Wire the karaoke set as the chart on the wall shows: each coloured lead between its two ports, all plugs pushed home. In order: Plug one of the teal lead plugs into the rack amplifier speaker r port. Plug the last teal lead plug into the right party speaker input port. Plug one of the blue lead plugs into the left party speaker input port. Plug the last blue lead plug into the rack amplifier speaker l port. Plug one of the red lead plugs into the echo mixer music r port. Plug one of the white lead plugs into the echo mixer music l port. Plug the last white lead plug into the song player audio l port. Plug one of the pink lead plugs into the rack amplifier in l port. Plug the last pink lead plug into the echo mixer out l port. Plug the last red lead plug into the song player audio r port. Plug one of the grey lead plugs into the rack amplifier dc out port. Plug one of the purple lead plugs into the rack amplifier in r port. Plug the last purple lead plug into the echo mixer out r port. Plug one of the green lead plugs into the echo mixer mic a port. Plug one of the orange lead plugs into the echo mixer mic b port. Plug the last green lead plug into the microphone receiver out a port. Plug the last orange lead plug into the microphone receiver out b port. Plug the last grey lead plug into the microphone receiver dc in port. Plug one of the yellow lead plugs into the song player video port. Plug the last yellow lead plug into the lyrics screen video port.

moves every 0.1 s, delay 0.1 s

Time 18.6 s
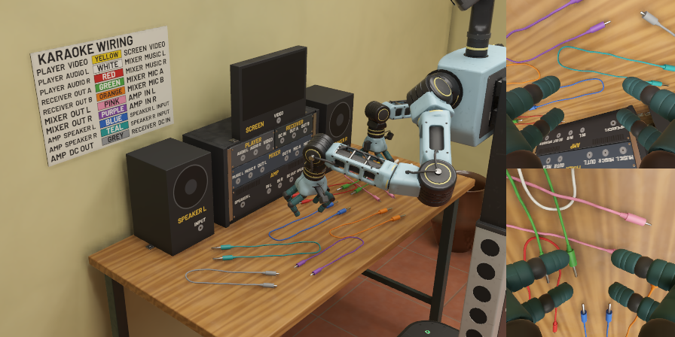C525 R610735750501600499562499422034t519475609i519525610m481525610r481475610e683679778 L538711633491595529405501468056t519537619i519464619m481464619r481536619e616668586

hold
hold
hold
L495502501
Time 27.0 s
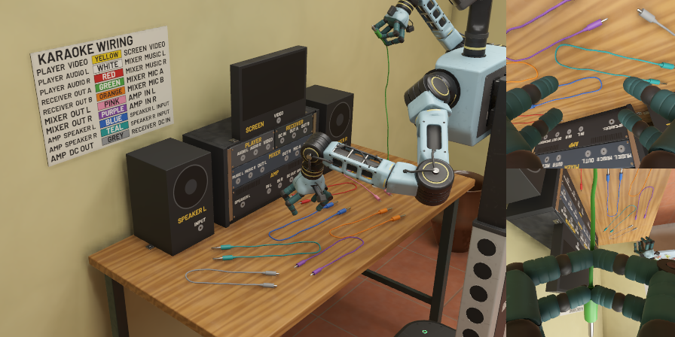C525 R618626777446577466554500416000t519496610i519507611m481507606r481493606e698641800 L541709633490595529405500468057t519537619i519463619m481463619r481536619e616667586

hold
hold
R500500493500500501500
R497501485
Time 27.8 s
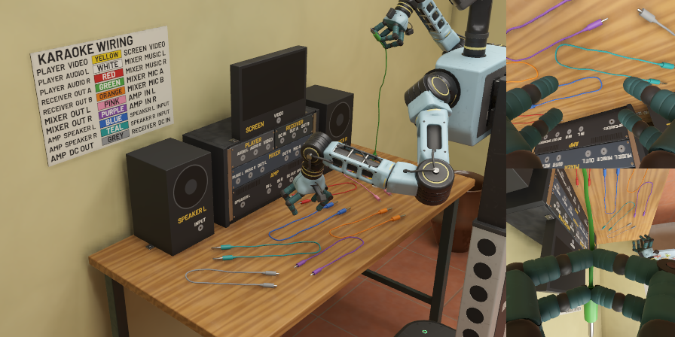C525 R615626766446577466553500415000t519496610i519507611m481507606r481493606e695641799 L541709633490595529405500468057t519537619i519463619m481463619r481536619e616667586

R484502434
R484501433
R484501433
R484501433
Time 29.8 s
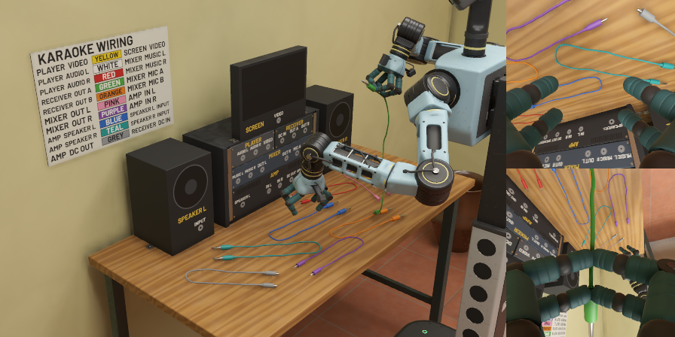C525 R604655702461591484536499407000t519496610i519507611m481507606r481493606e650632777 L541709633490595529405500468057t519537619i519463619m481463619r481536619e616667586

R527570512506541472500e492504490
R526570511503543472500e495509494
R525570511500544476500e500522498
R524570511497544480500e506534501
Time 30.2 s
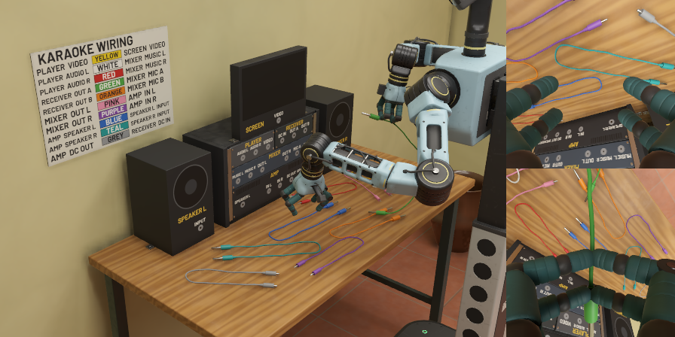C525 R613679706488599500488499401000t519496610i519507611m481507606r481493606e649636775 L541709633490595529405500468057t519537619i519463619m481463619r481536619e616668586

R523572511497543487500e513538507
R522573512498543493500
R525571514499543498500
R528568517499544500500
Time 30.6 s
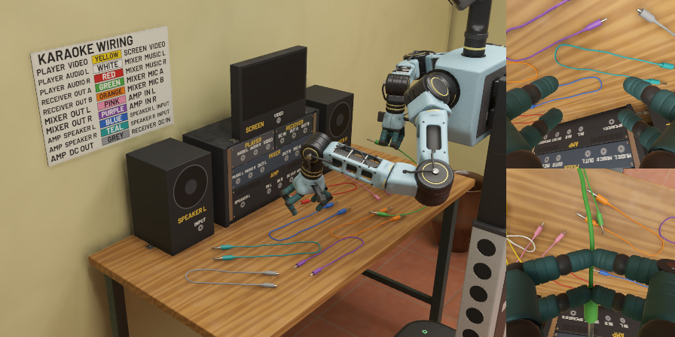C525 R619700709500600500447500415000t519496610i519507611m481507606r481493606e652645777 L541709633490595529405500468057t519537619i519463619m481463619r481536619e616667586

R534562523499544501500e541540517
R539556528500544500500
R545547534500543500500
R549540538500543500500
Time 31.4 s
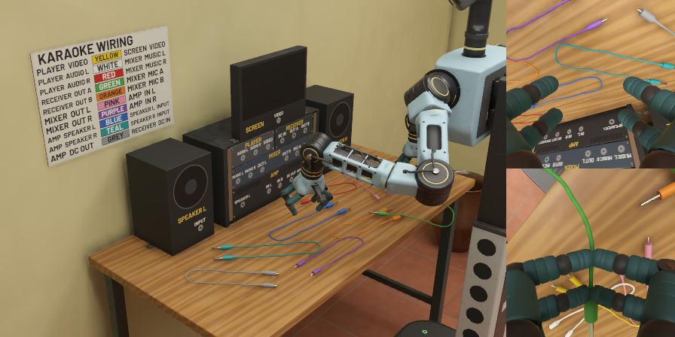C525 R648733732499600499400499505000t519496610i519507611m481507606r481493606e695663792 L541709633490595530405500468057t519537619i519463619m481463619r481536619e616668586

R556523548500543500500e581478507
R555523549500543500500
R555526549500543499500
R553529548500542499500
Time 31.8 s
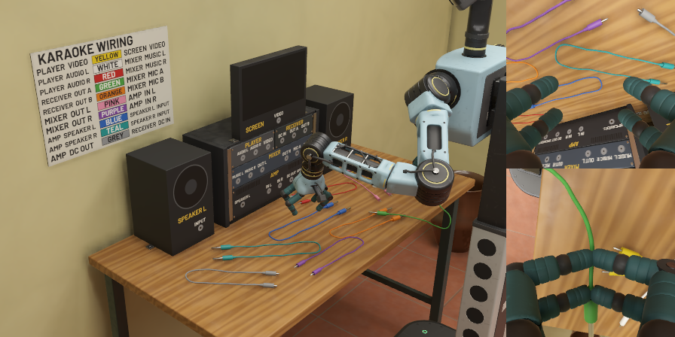C525 R666741748499600499415500553000t519496610i519507611m481507606r481493606e721655793 L541709633490595530405500468057t519537619i519463619m481463619r481536619e616668586

R548537543501535499500
R540543535501526500500
R526540523501516500500
R514532512
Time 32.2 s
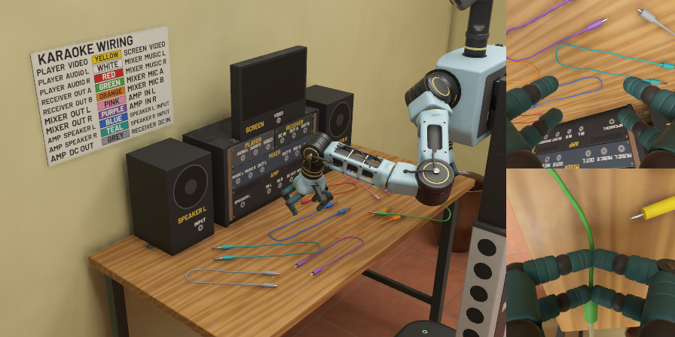C525 R679752760500600500436500577000t519496610i519507611m481507606r481493606e731651791 L541709633490595530405500468057t519537619i519463619m481463619r481536619e616668586

R505520504
hold
hold
hold
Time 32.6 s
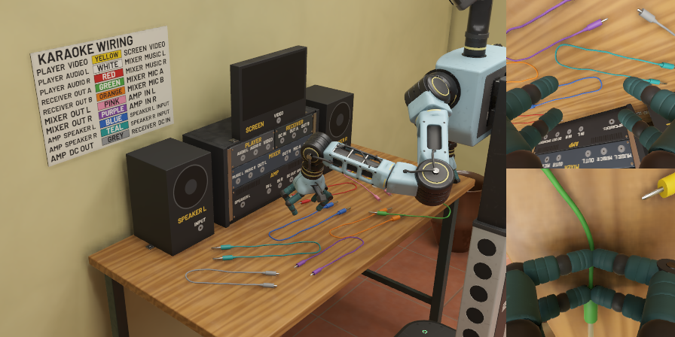C525 R681759762500600500440500580000t519497610i519507610m481507606r481493606e731653790 L541709633490595529405500468057t519537619i519463619m481463619r481536619e616667586

hold
R499501504500495500500
R498500509500489500500
R496500518500480500500
R494499527500473500500
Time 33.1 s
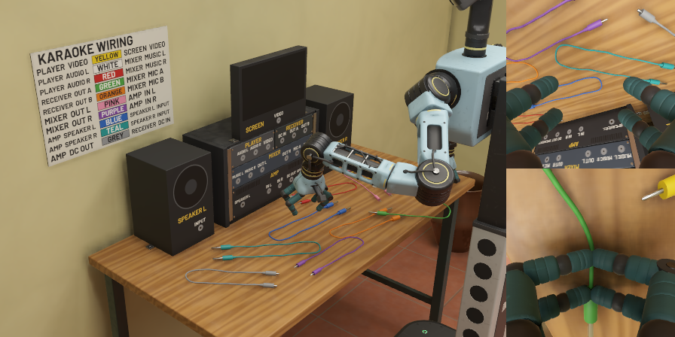C525 R681758762499600500436500577000t519496610i519507610m481507606r481493606e731652790 L541709633490595530405500468057t519537619i519463619m481463619r481536619e616668586

R493500533500469499500
R493501535500468500500
R494501529500472500500e493494505
R496502521501479500500
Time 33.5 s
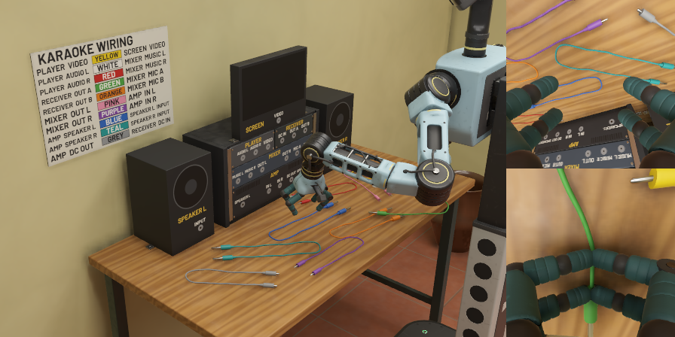C525 R679758773500600499413500549000t519496610i519507610m481507606r481493606e730650791 L541709633490595529405500468057t519537619i519463619m481463619r481536619e616668586

R497502513501487500500
hold
hold
hold
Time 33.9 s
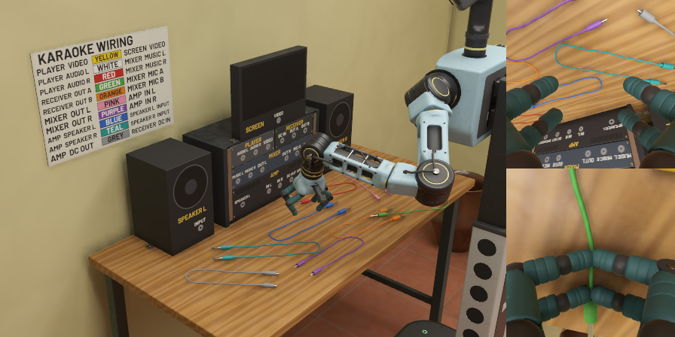C525 R678759777500600500406500535000t519496610i519507610m481507606r481493606e729649792 L541709633490595530405500468057t519537619i519463619m481463619r481536619e616668586

hold
hold
Rm500492493 L497502500t500492494i500508493m500508493r500492493
Rt500503498i500491494m500499500r500502500 L493504500t500492496i500506498m500506498r500495498
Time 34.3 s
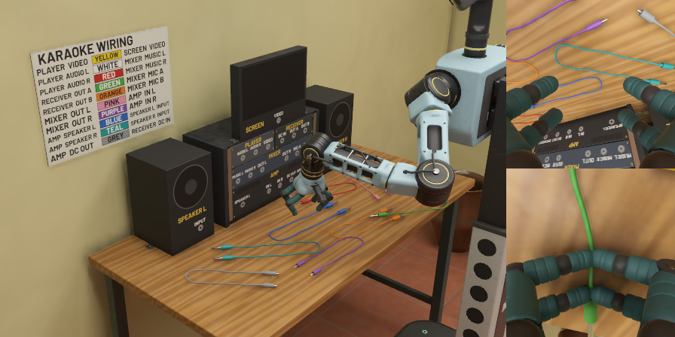C525 R678759777500600500406500535000t519496610i519507610m481507606r481493606e729649792 L541709633490595530405500468057t519536618i519464619m481464619r481536619e616668586

Rt500484507i500511505m500515509r500485509 L485509499499497500500t500490497i500516495m500516495r500485495
R500500501t500470509i500528508m500525511r500475511 L479514499498491499500t500496496i500505496m500505496r500495496
R501493501t500470508i500532508m500529511r500471511 L476519500495475497500
R503485503500499499500t500468506i500533506m500521507r500476507 L476521501491458495500t500500497i500498497m500498497r500501497
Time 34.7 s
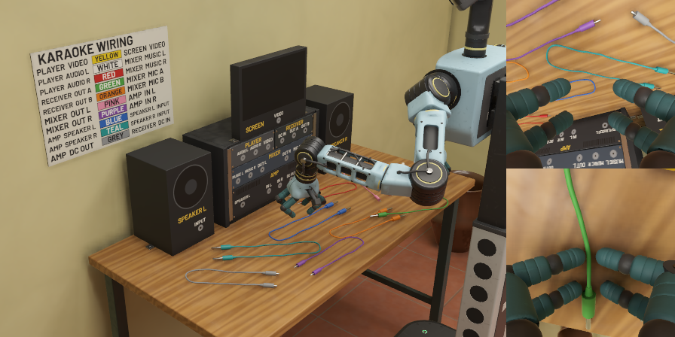C525 R677757778500600500406500535030t519477616i519523616m481526616r481475616e730648792 L534714632489596527409501459035t519526612i519475613m481475613r481526613e610668587

R507475518501492499500t500475503i500526503r500484504 L481525505490445493500t500499498i500500497m500500497r500500497
R511466536503482499500t500490501i500509501m500504502r500495502 L488528509490438491500t500496498i500505497m500505497r500495497
R518469556506467499500t500500499i500500499m500501500 L499531513491436489500t500489494i500516492m500516492r500484492
R523478571508455500500t500503499i500497499r500502500 L510531516493436487500t500497498i500504498m500504498r500496498
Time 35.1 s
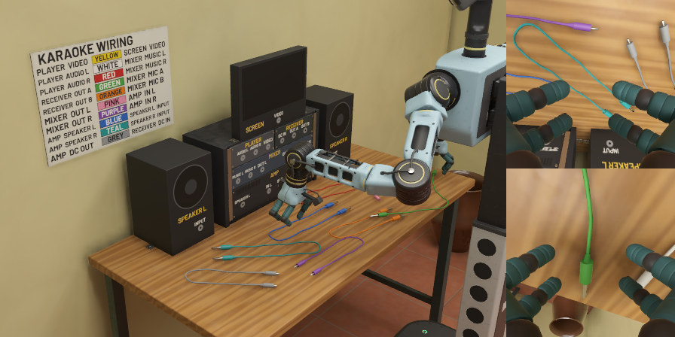C525 R680748787500600503402500518062t519461620i519539620m481537619r481462620e736642790 L530723634489599507453501412027t519522609i519479609m481479609r481521609e602670591

R526486581510448501500 L518528518496444488500t500503501i500496501m500496501r500504501
R527487585511444502500 L522525517498455490500
R530478580511443503500 L521519514499472494500
R532465568510443505500 L516513508500485497500
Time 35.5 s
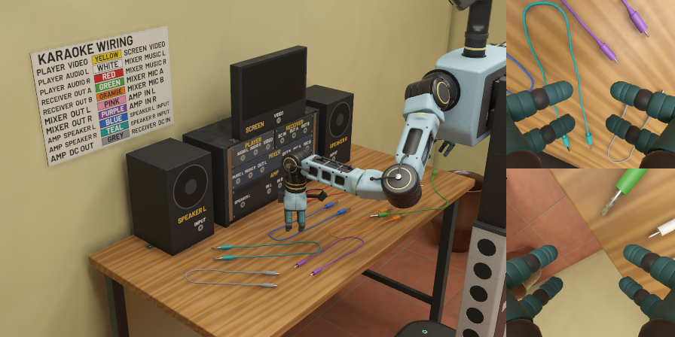C525 R687744811495599511406499465058t519463619i519537619m481537619r481463620e742637787 L535731639498600500503500400031t519524609i519477609m481477609r481523609e600675596

R531449539510443507500 L510507504
R529436509509443508500e544472455
R525431485507447508500 L502501499e503503502
R520434473505453508500
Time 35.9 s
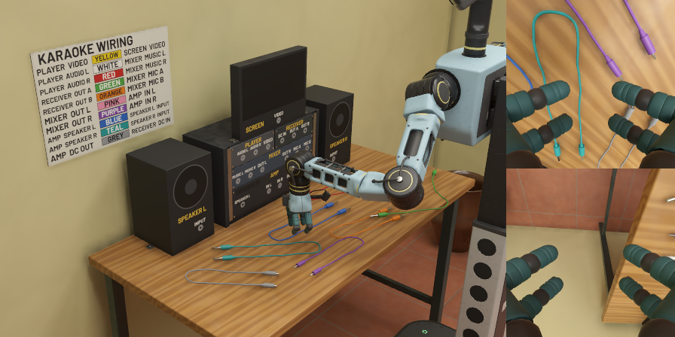C525 R697728824480597513446500416058t519463619i519537619m481537619r481464620e753629778 L538734641500600500512500401034t519525610i519475610m481475610r481525610e601677597

R514448473502467506500
R509462479501481504500
R505479487
hold
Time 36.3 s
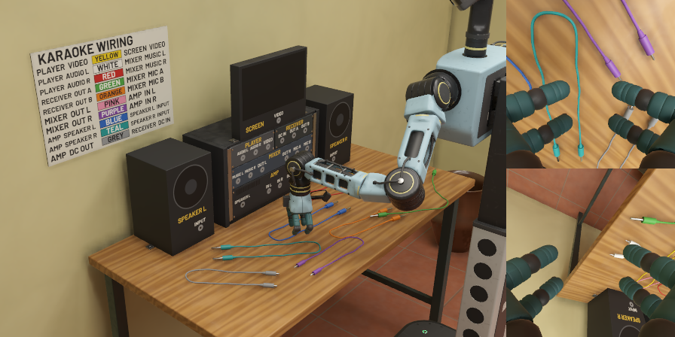C525 R702710816470595508478501402058t519463619i519537619m481537619r481464620e764623760 L538734640500600500512500401034t519525610i519475610m481475610r481525610e602678598

R500497497499498500500
hold
hold
hold
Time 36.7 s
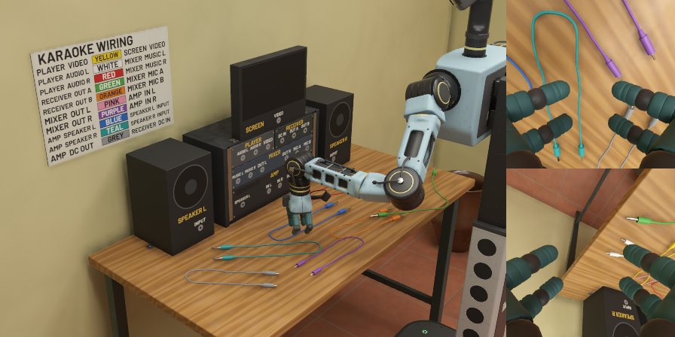C525 R702709815470595506480500402058t519463619i519537619m481537619r481464620e764623760 L538734640500600500512500401034t519525610i519475610m481475610r481525610e602678598

hold
hold
R500500498 L499501499
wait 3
B501501500
B506508500
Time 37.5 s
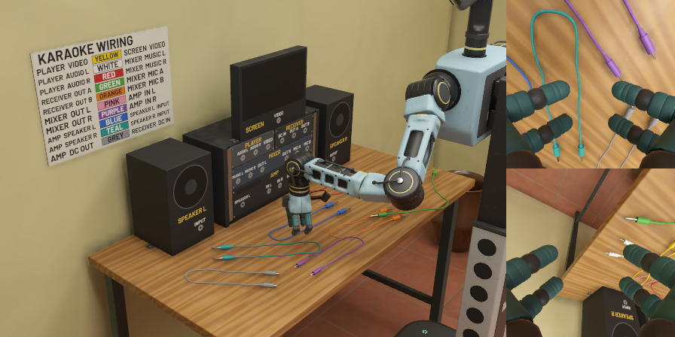C525 R702709815470595506480500402058t519463619i519537619m481537619r481464620e764623760 L538734640500600500512500401034t519525610i519475610m481475610r481525610e602678598

B515519500
B523531500
B528537500
B528537500
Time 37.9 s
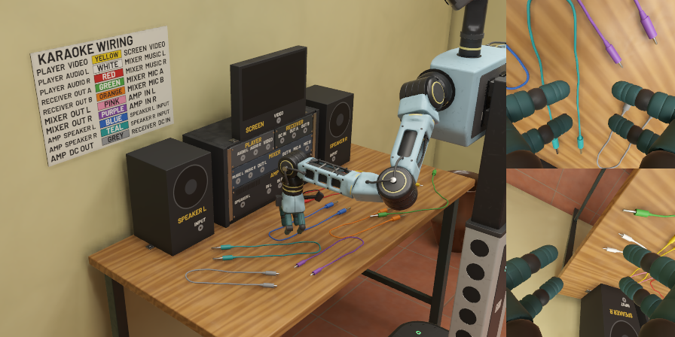C525 R691710812469595506480500402058t519463619i519537619m481537619r481464620e749623757 L527733638500600500512500401034t519525610i519475610m481475610r481525610e587678595

B523530500
B514519500
hold
hold
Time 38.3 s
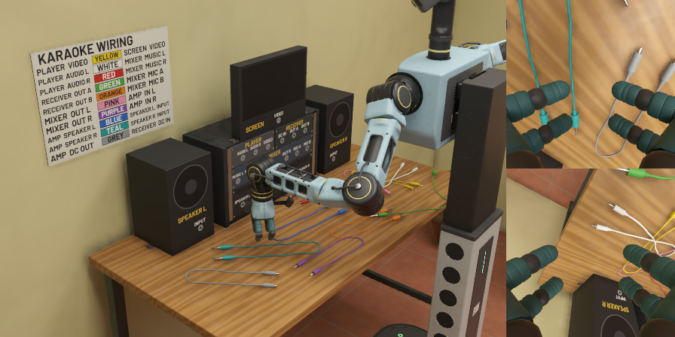C525 R675709809471595506480501402058t519463619i519537619m481537619r481464620e738623754 L511735635501600500512500401034t519525610i519475610m481475610r481525610e576678593

R505501501
hold
hold
hold
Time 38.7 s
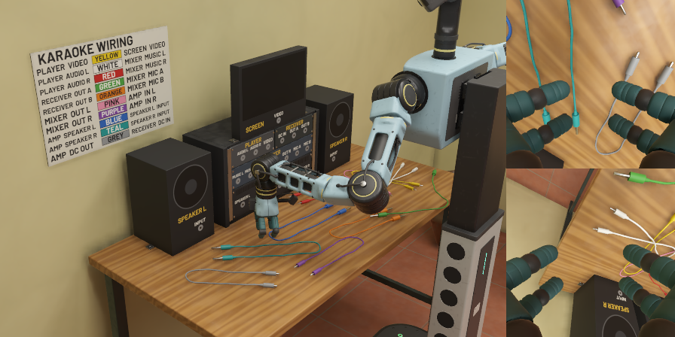C525 R678710810470595506480500402058t519463619i519537619m481537619r481464620e739623755 L514734635500600500512500401034t519525610i519475610m481475610r481525610e576678593

hold
hold
hold
hold
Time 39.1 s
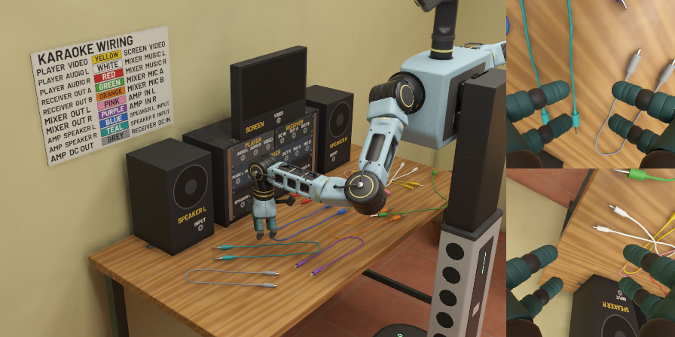C525 R677709810470595506480500402058t519463619i519537619m481537619r481464620e739623755 L512734635500600500512500401034t519525610i519475610m481475610r481525610e576678593

hold
hold
L494504506
L486509514
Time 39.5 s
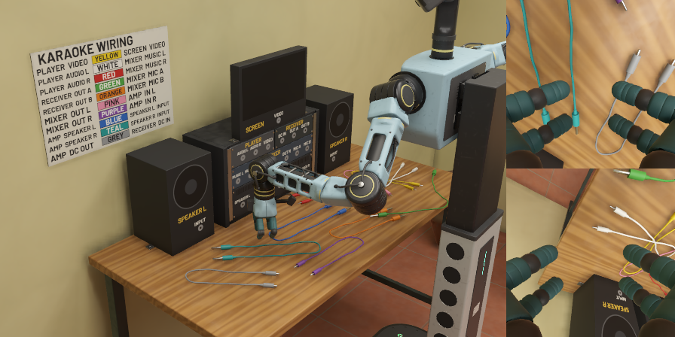C525 R677709810470595506480500402058t519463619i519537619m481537619r481464620e739623755 L513734635500600500512500401034t519525610i519475610m481475610r481525610e576678593

L472517529
L459524542500501500500
L452531549500502500500
L454535547501502501500
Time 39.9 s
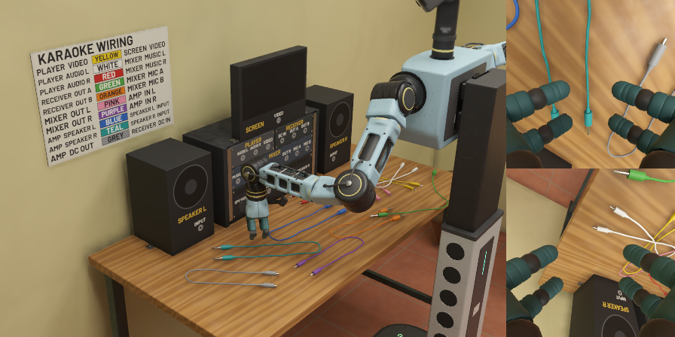C525 R677709810470595506480500402058t519463619i519537619m481537619r481464620e739623755 L505739643501600500511499401034t519525610i519475610m481475610r481525610e568680601

L468534534501502502500
L484530518
L495520507
hold
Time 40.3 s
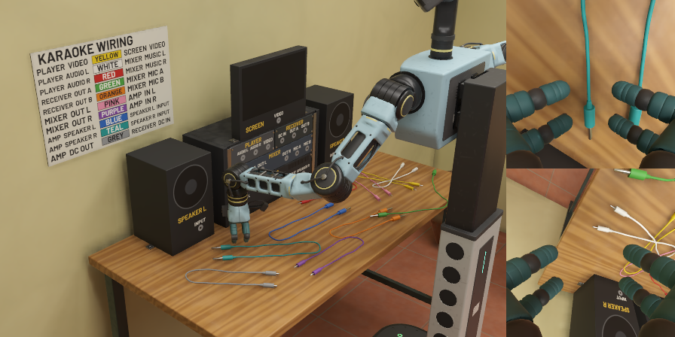C525 R676710810470595506480500402058t519463619i519537619m481537619r481464620e739623755 L493750655501600500510500400034t519525610i519475610m481475610r481525610e558682617

L500504500
hold
L500501500500500500500
hold
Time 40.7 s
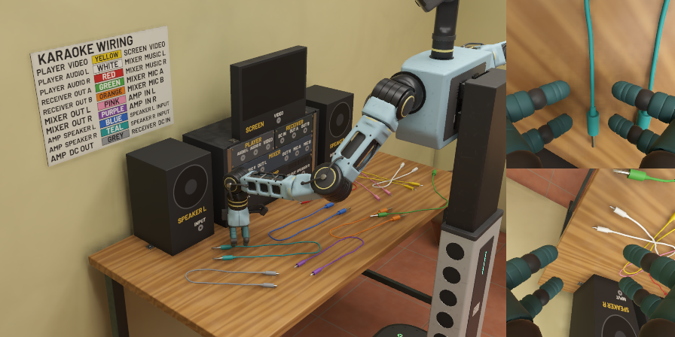C525 R677709810470595506480500402058t519463619i519537619m481537619r481464620e739623755 L493753656500600500509500400034t519525610i519475610m481475610r481525610e558683618

hold
hold
L500503498t500496499i500504499m500504499r500496499
L499508498500499500500
L498512498500498499500t500495499i500504499m500504499r500496499
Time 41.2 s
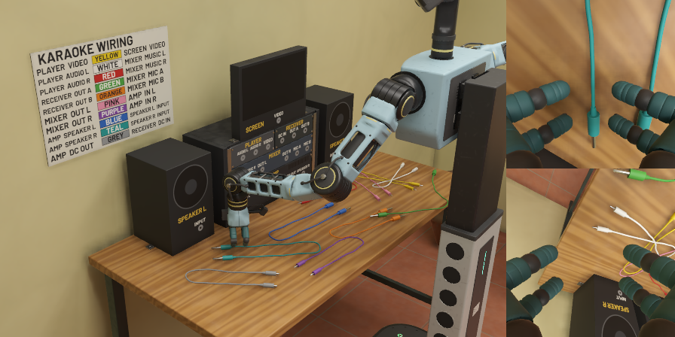C525 R677709810470595506480500402058t519463619i519537619m481537619r481464620e739623755 L493754656500600500510500400031t519523609i519476610m481476610r481524609e557683619

L498514497500497499500t500495500i500505500m500505500r500495500
L499513498t500495500i500505500m500505500r500495500
L500511498t500495500i500505500m500505500r500495500
L500508498t500495500i500505500m500505500r500495500
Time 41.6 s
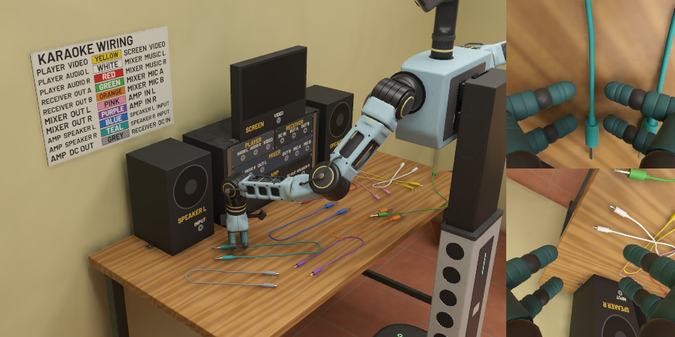C525 R677709810470595506480500402058t519463619i519537619m481537619r481464620e739623755 L492758655501600500512500401021t519518609i519481609m481481609r481519609e557683621

L500506499t500495500i500505500m500505500r500495500
Lt500495500i500505500
Lt500496501i500504501m500504501r500496501
Lt500496501i500504501m500504501r500496501
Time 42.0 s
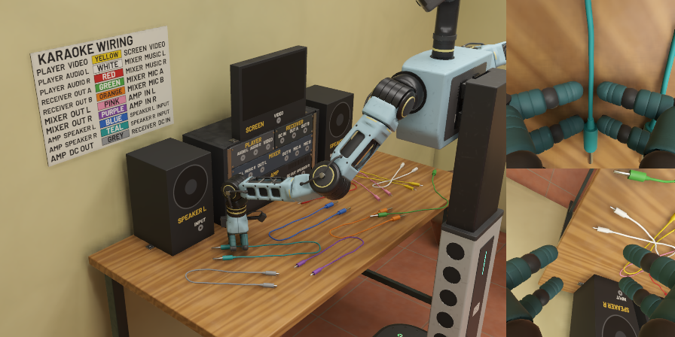C525 R677710810470595506480500402058t519463619i519537619m481537619r481464620e739623755 L492759655501600500512500401007t519511608i519487608m481487608r481513608e557683622

Lt500496501i500504501m500504501r500496501
Lt500496501i500504501m500504501r500496501
L501505499t500496501i500504501m500498501r500502501
Lt500495501i500504501
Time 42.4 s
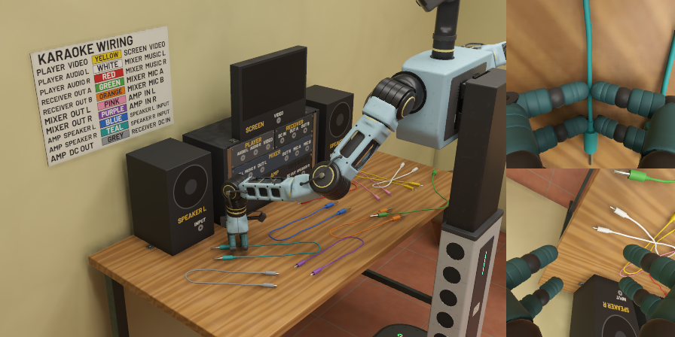C525 R677710810470595506480500402058t519463619i519537619m481537619r481464620e739623755 L492759655501600500512500401000t519507609i519491609m481490608r481510608e557683622

Lt500499500i500501500m500500501r500500501
Lt500497497i500506496m500507496r500493496
L501505499t500494494i500512491m500513492r500487492
L501501499t500491492i500515488m500515489r500485489
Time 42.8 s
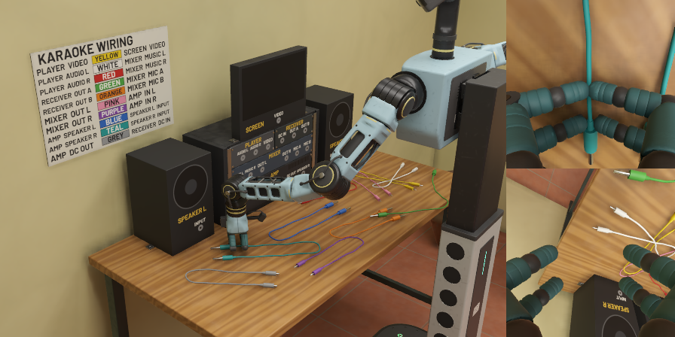C525 R677710810470595506480500402058t519463619i519537619m481537619r481464620e739623755 L492759655501600500512500401000t519506609i519491609m481490608r481510608e557683622

L501495499
L501487499
L502478501
L513469511500502500500
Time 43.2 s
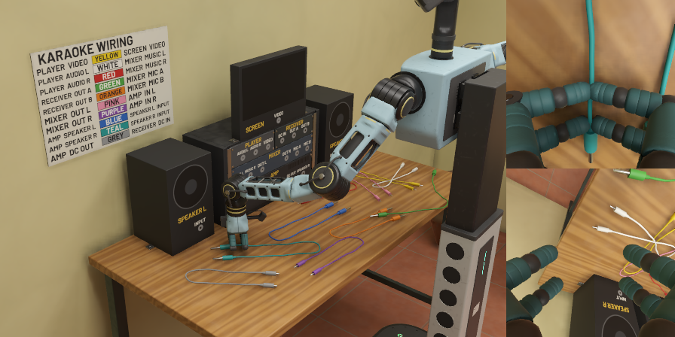C525 R677709810470595506480500402058t519463619i519537619m481537619r481464620e739623755 L492758655501600500512500401000t519505608i519494607m481492608r481508608e557683621

L525463524500504500500
L539465538500509500500e513507493
L548471547500513500500e514510499
L554477553500515501500
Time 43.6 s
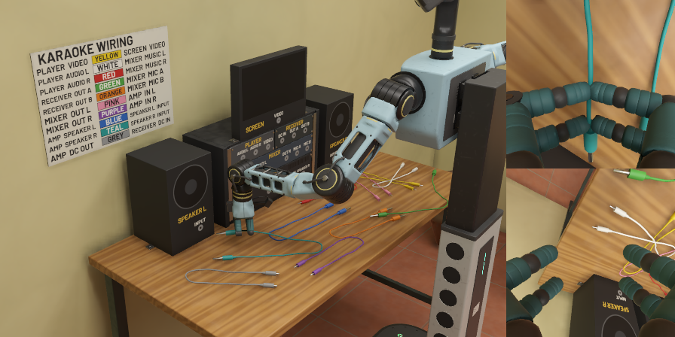C525 R677709810470595506480500402058t519463619i519537619m481537619r481464620e739623755 L498747662500600500508500400000t519505608i519494607m481492608r481508608e559684617

L556480556500516500500
L557480556501517500500
L557481556501517500500
L557482556501517500500
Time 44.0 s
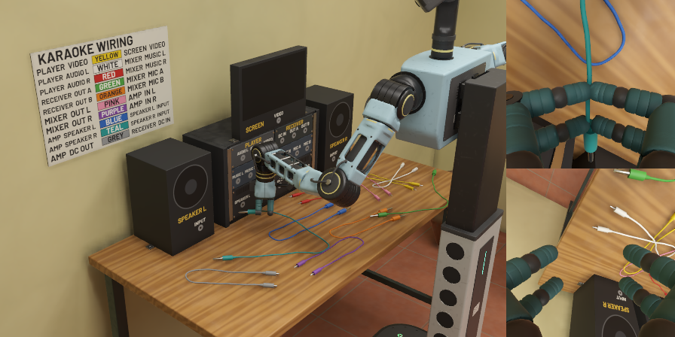C525 R677709810470595506480500402058t519463619i519537619m481537619r481464619e739623755 L518739682499600499488499401000t519505608i519494607m481492608r481508608e564688621

L557484557501517501500
L557488557501517501500
L557492557501517501500
L557495557501517500500e511509544
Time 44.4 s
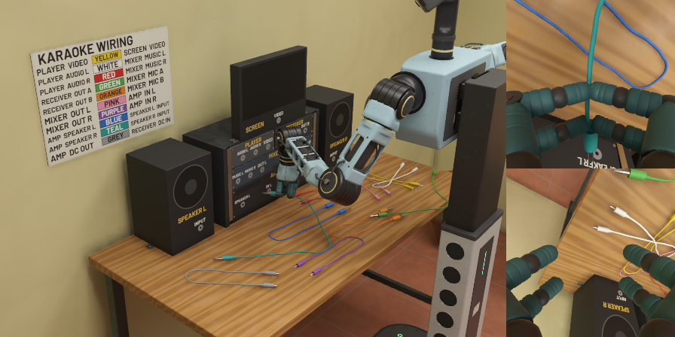C525 R677709810470595506480500402058t519463619i519537619m481537619r481464620e739623755 L535735698497600500471499404000t519505608i519494607m481492608r481508608e565690628

L557497557501517500500
L557497557501516500500
L556498558502516501500
L555501558502517501500
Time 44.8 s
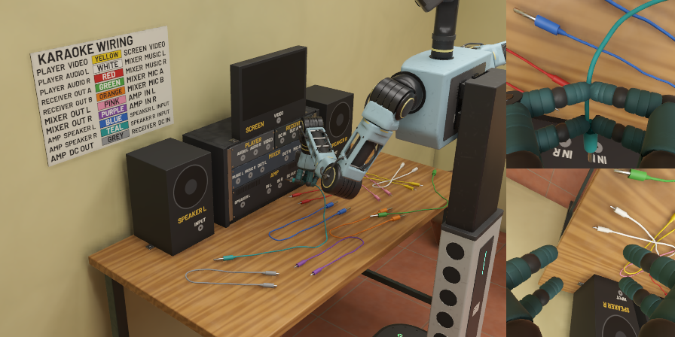C525 R677710810470595506480500402058t519463619i519537619m481537619r481464620e739623755 L553734717497600500454499411000t519505608i519494607m481492608r481508608e568693643

L551506557502517501500
L537520553502515501500
L521532547502513500500
L506535533502509500500
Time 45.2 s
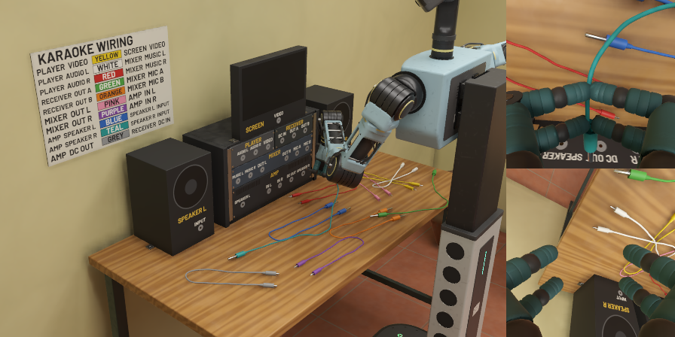C525 R677710810470595506480500402058t519463619i519537619m481537619r481464620e739623755 L571738738496600502437499422000t519505608i519494607m481492608r481508608e574691663

L497530520
L495519508
hold
L498503499501500500500
